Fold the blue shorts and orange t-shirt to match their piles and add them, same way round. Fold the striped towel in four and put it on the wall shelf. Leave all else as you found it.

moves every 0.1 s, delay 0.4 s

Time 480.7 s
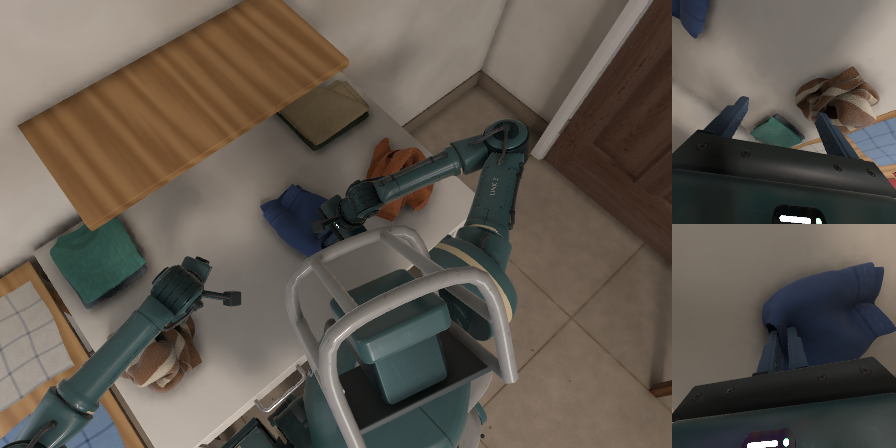C564 R497770368460592499438474574012e588701389 L434732327485594530465524409094e400682248

R500496500500500500515 L509511518502489491493
R500496500 L509511519501489491500
R500496500499500499500 L509511520501489491494
R500495500 L510511520501489491500
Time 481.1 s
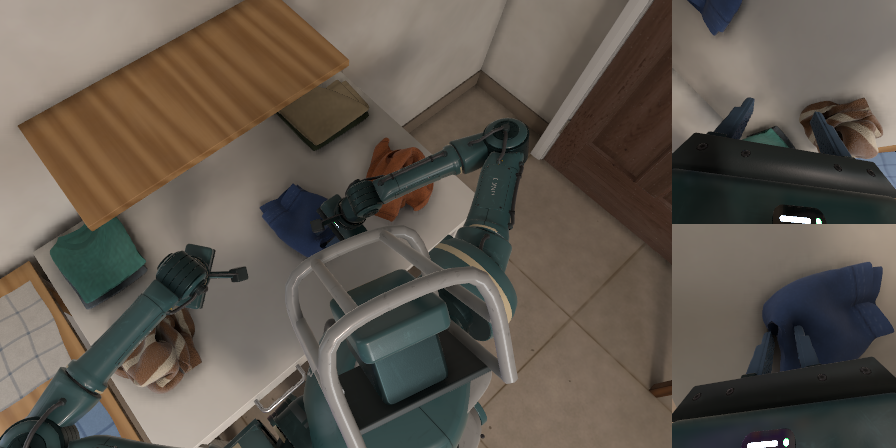C564 R497769368461592499438475574034e588701389 L438736335493594532485531406080e400686254

R500494502 L510511521501489491494e504505516
R499491505498499500500 L510511522501489490500
R497489510497499500500 L510511524500488489494
R495487515497500499500 L511512525500488489500
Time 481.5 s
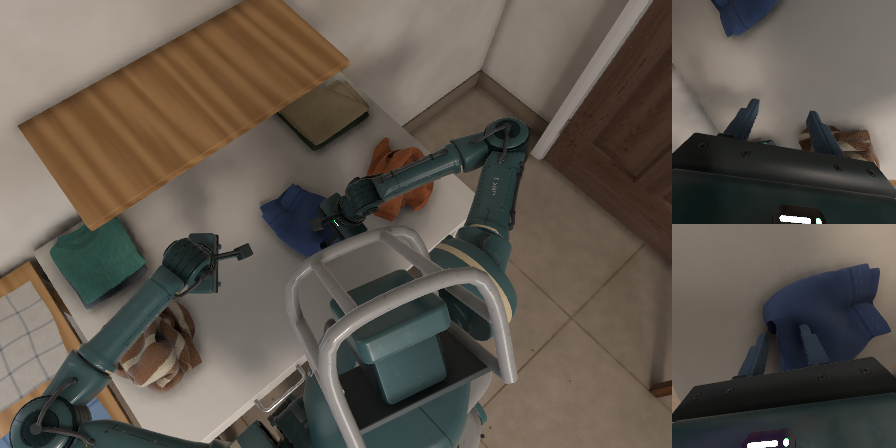C564 R497767368462592498438476574044e588700389 L442741344501594533506533406067e402690262

R494486517497499499500 L511513525500489489495
R493486519497499500500 L511512526500489489500
R492487521496499500497 L511512526499489489496
R491488522496499500497 L511513526499490490500
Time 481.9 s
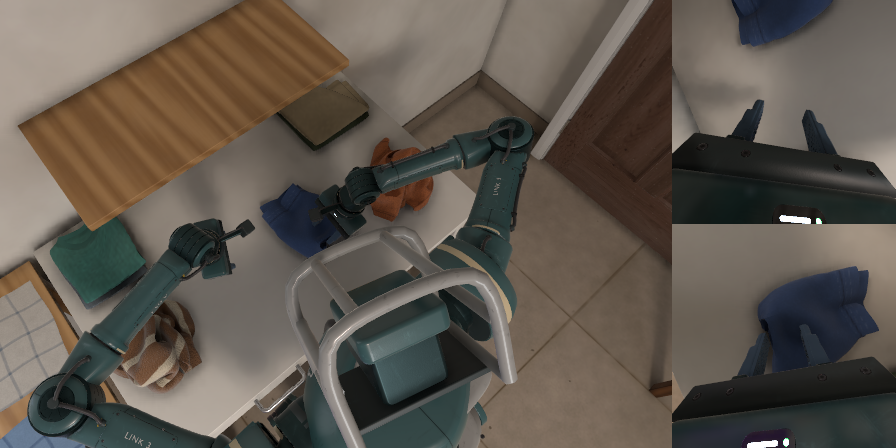C564 R496763372462592494437479575044e589699389 L447746354510594534527530409055e404694270

R489490522496499499500 L510514525499491491500
R488495522496499499500e488495504 L510513525499491491500
R488499522496499500500 L510513525499492492497
R487504523496499499500 L511513524499493493500
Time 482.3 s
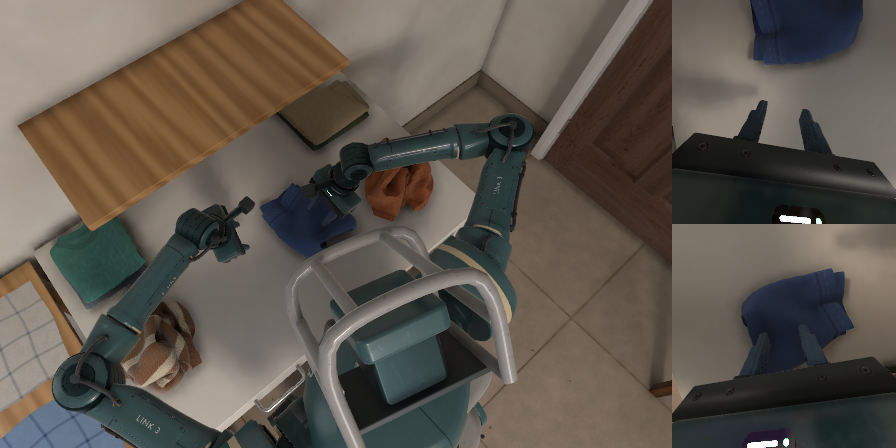C564 R492757381463592489436483575041e587697390 L452751365520592535546522414046e408700278

R485508524496499499500 L510514524499493494500
R483511525496499499500 L510515524498493494500
R482514525496499499500 L510514523498494494500
R485513521496499500500 L508512518498496496500
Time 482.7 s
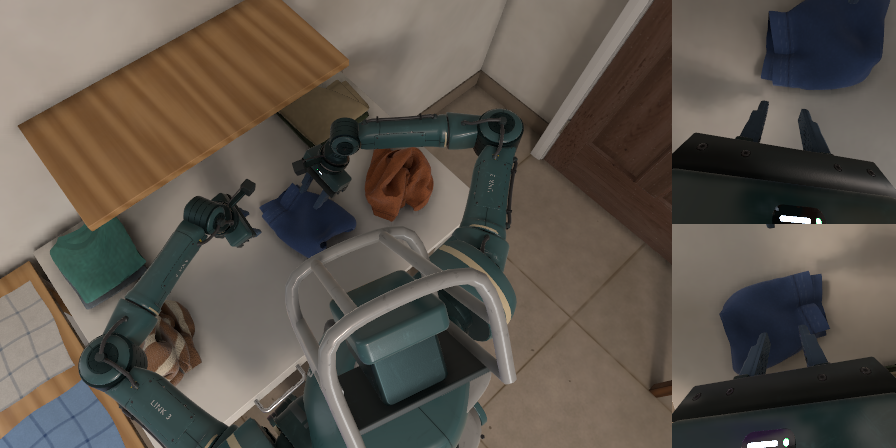C564 R487756391464592482434489575041e581696392 L456757376527590535558514420043e414705286

R488510516498500500500 L505508513499498498500
R494505508 L503504506500499499500
R498502502500500500500
hold
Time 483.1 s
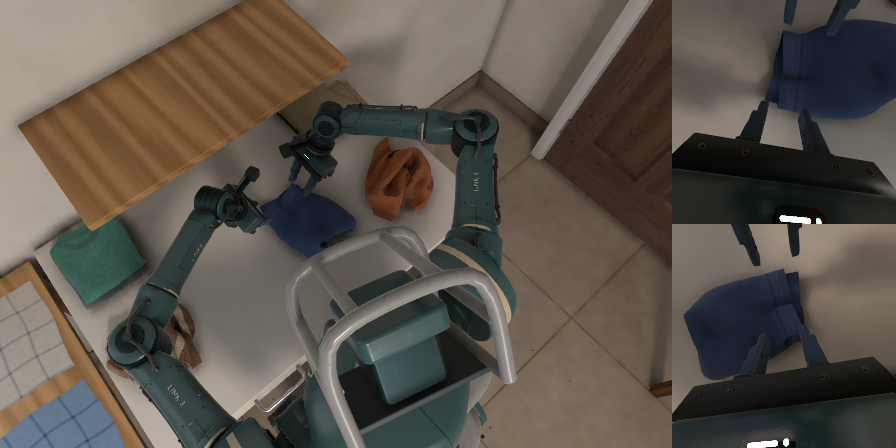C564 R480762401465591476433494574041e570700394 L460763386531588535566506425043e422710294

hold
R500502500 L500502500
R501505499 L501504500
R501509498 L502506500
